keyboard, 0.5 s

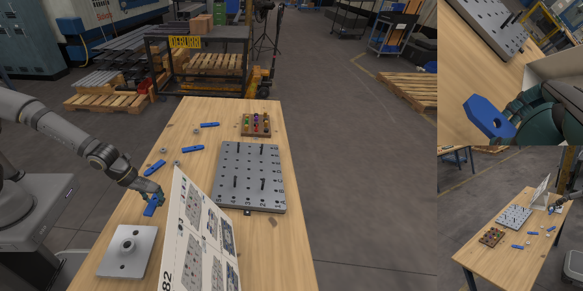R -220 578 448, -1 100 0, 98 1 -18, 24, tips 13 20 104, 18 56 106, 3 57 105. Base. Camera 633, -1 61 79, 100 1 0

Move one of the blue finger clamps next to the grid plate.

> d91 f18 w54 q2 x14
